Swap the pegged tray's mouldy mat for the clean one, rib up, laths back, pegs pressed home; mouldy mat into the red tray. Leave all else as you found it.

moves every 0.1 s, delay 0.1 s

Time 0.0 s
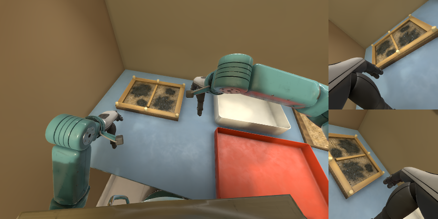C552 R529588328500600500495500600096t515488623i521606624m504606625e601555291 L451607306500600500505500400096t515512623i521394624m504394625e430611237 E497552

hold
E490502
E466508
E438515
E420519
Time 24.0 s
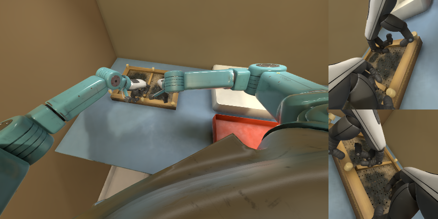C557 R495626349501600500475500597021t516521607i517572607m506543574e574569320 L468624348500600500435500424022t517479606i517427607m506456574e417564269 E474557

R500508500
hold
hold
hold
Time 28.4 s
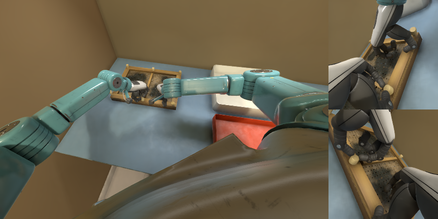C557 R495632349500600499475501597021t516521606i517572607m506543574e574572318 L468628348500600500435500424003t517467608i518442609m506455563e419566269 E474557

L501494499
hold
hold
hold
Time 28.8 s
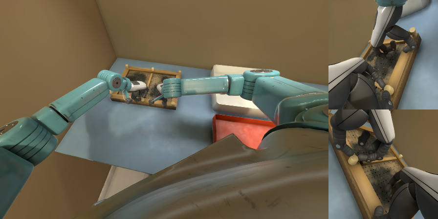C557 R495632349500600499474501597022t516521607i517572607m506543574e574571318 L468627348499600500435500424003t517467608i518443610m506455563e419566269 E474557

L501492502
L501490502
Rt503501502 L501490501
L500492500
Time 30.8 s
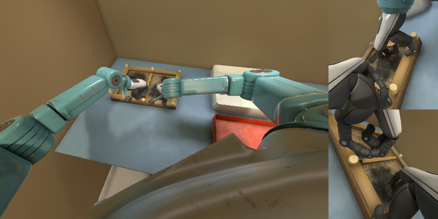C557 R495632349500600500475500597020t517523606i517572607m506543574e574572319 L468624349500600500435500424000t518461604i520450605m506455562e418565269 E474557

Rt501498502 Lt499499502
Lt500497502
R500500501500500500500t500498502
Lt501498499i501502499
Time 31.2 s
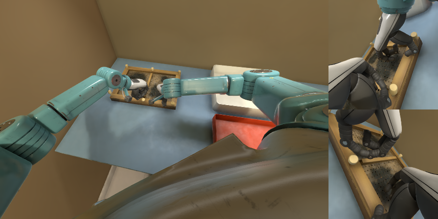C557 R495632349500600499475501597021t517522607i517572607m506543574e574571319 L468624348500600500435500424000t517460607i519448608m506456574e418565269 E474557

R500501500t500498502 Lt501493495i501508495m500500498
Lt502488492i503512492m500500497
Rt500499501 Lt502487492i502512492m500500497
Lt502489493i502510493m500500497
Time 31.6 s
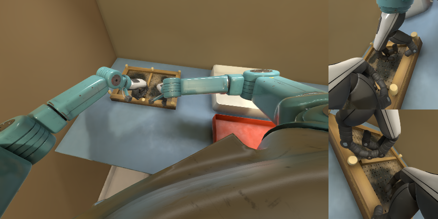C557 R495631349500600500475500597021t517522607i517572607m506543574e574571319 L468624348500600500435500424000t517459606i520450607m507456571e418565269 E474557

Lt501493495i501506495m500500497
Rt500499500 L499500501t501498498i501502498m500500497
Lt500501499i499499500m500500497
Rt499499500 Lm500500497
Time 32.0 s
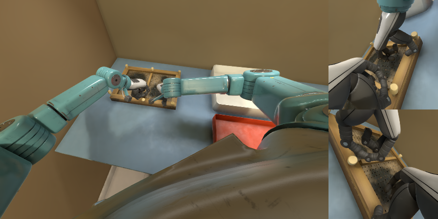C557 R495632349500600500475500597021t517522607i517572607m506543574e574571318 L468624349500600500435500424000t517460606i521449607m507456567e418564269 E474557

R500500500
R500496500 L500496500t500504501i500496501m500500501
R500491501 L500491500t500509500i499486502m500500505
R502482504t500500499 L500486500500495500500t499515500i497480501m500500506
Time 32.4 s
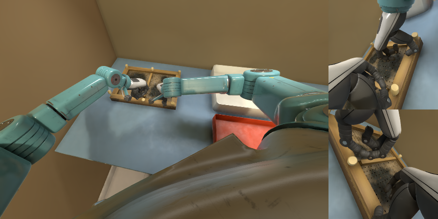C557 R495629349500600499475501597021t516521607i517572607m506543574e574571319 L468621349500600500436500424004t517467606i520440609m507456569e418564269 E474557

R504476509501499500500 L500484499501490500500t499515501i497483500m500500506
R507474520502497501500 L501487499501487499500i498491499m500500504
R511477529503495501500 L500493500502485499500
R512481532503495501500 L500497500501484499500t500501500
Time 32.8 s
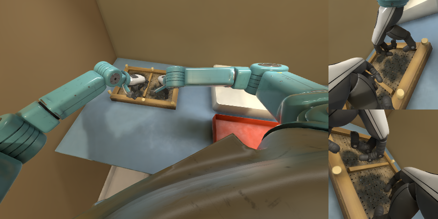C557 R498620357499600502471498596021t516521606i517572607m506543574e578565320 L468617349500600502450502414022t516479607i517427608m507456574e414562268 E474557

R511485528502495501500 L501498499501484499500
R508489520502496501500 L501497499501483500500t500499500i499501500
R505493512 L500497499502483500500
R502497506 L501497500502485499500i500501500
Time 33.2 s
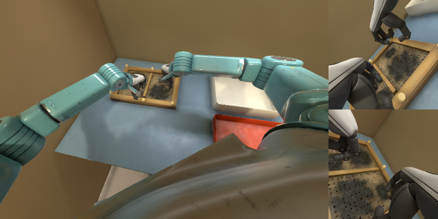C557 R501615366498600505466495594021t516521606i517572607m506543574e581561320 L468616348500600504472504404021t516478607i517428608m507456574e414564268 E474557

L500498500501488499500
L501498500500493500500
R500500500 L501499500500498500500
hold
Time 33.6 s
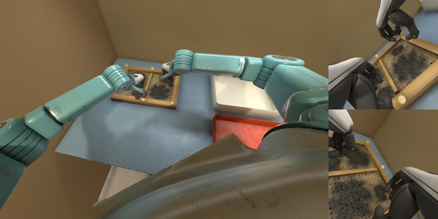C557 R501614367498600505466495594021t516521606i517572607m506543574e581561321 L469615348501600505483505402021t516478607i517428608m507456574e415565268 E474557

hold
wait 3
L499500499
Le498497501
hold
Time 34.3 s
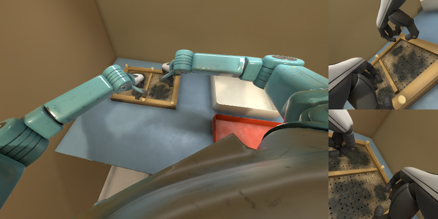C557 R501614367498600505466495594021t516521606i517572607m506543574e582561321 L469615348501600505483505402021t516478607i517428608m507456574e415564268 E474557

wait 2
Rt500500501i500501502m500500501
Rt501496508i500507510m499501510
Rt502485516i501519517m499508530
Rt500474516i505528514m499534546
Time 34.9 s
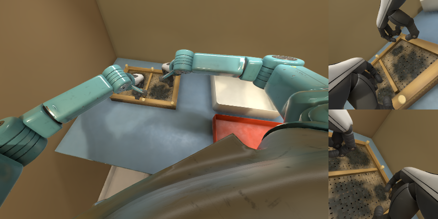C557 R501614367498600505466495594026t517519612i517578615m506543581e582561321 L468615348501600505483505402021t516478607i517428608m507456574e414564268 E474557

Rt499473508i505522506m501555538
Rt498482501i503511499m501548519
Rt498492499i503504499m501529503
Rt499497499m501514499
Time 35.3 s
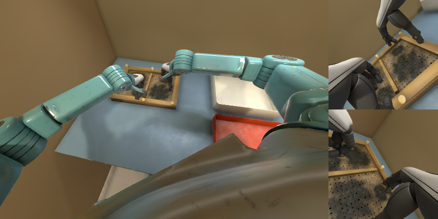C557 R501614367498600505466495594096t516489624i522605625m506599626e582561321 L468615348501600505483505402021t516478607i517428608m507456574e414564268 E474557

Rm500508500
Rm500504500
Lt501501501i500499502m500500501
Lt501506509i500491511m499499514
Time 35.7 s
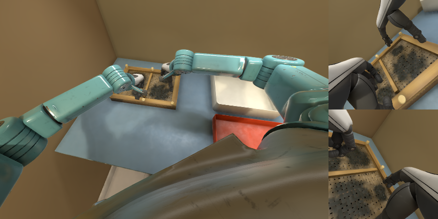C557 R501614367498600505466495594096t516488623i524606624m506606625e582561321 L468615348501600505483505402022t517479608i517427610m506457575e414564268 E474557

Lt503518516i501478516m498486535
Lt500528515i505472513m499455547
Lt498526507i506481505m501446534
Li506493500m502454514
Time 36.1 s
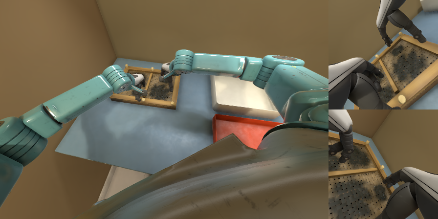C557 R501614367498600505466495594096t516488623i524606624m506606625e582561321 L468615348501600505483505402083t517506625i521397625m505419624e414564268 E474557

Lt498507498i503497499m501475501
hold
Lm500496500
hold
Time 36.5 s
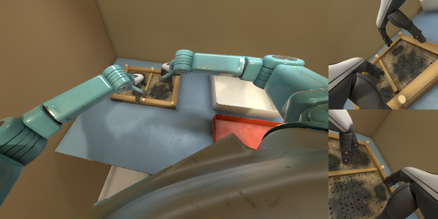C557 R501614367498600505466495594096t516488623i524606624m506606625e582561321 L468615348501600505483505402096t515512623i523396625m506393625e414564268 E474557

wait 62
Rt499508501i500497501m500497500 L498502500t500491502i500503501m500504500
Rt499514501i500491501m500491500 L496504501t500486502i500509501m500509500
Rt500516501i500489501m500488500 L495505501t500484501i500511500m500512500
Rt500513500i500488500m500488500 L495505501t500488500m500512500
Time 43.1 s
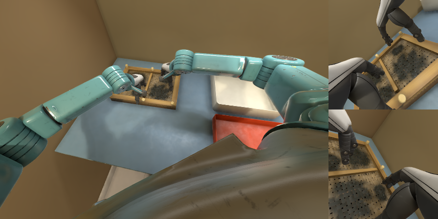C557 R501614367498600505466495594086t515499624i523599626m506600625e582561321 L467616348501600505483505402085t516502625i523403627m506400625e414564267 E474557

Rt500513500i500489500m500488500 L494507501t500490500i501503498m500512500
Rt500514500i500489500m500488500 L494510501t499488500i501506499m500512500
Rt500508500i500489500m500488500 L493512502t500494500i500511500m500512500
Rt500505500i500489500m500488500 L493513502t500496500i500512500m500511500
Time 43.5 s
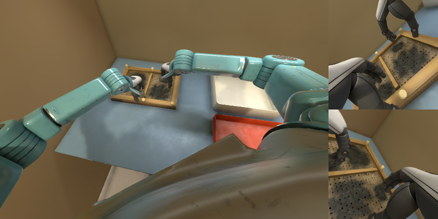C557 R501614367498600505466495594054t515515624i523584626m506585625e582561321 L465619349501600505483505402059t515488625i524412625m506415625e414566266 E474557

Rt500502500i500494500m500495500 L494513501t500498500i500510500m500505500
Rt500502500i500495500m500495500 L495512501i500505500m500503500
Rt500503500i500497500m500497500 L497509501t500497500i500503500
Rt500506499i500495499m500496499 L499507500t500500499
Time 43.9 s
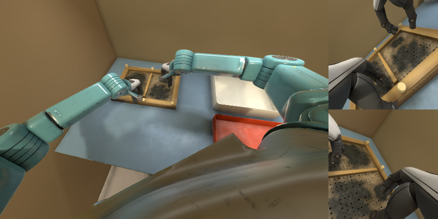C557 R501614367498600505466495594041t515519624i523575626m506575625e582561321 L462625350501600505483505402046t515485625i524423626m506423625e414568265 E474557

Rt500501500i500499500m500498500 L500507500t500495499i500504499m500503499
Rt500505499i500497499m500497499 L500507500t500498500i500501500m500501500
Rt500499500i500501500m500500501 L501506500t500496500i500502500m500502500
L500506500t500500501i500498500m500499500
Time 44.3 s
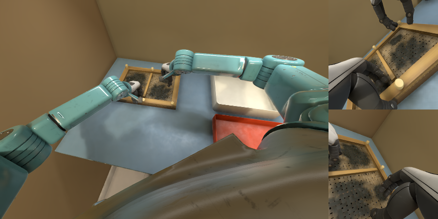C557 R501614367498600505466495594034t515523624i523572625m506572625e582561321 L462628349501600505483505402041t515482624i524426625m506425625e415569265 E474557

L500506500t500501500
L500505500
L500503500
hold
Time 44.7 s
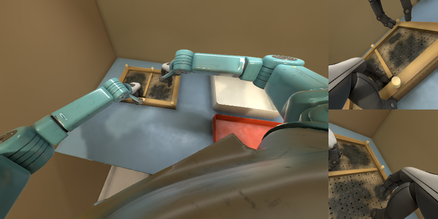C557 R501614367498600505466495594037t515521624i523573625m506573626e582561321 L462630350501600505483505402043t515482624i524424625m506424625e416570265 E474557

hold
hold
L500500500501499499500t500495500i500504500m500504500
hold
L500500500500500500500t500495500i500504500m500504500
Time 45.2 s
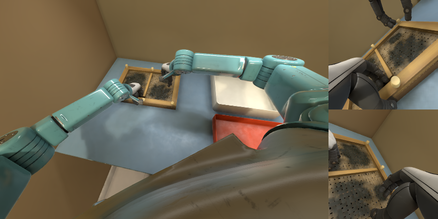C557 R501614367498600505466495594037t515521624i523573625m506573626e582561321 L462630350501600506484506401037t515479624i524427625m506427625e415571264 E474557

Lt500496500i500504500m500504500
L500500500t500496500i500504500m500504500
Lt500496500i500504500m500504500
Lt500499500i500504500m500504500
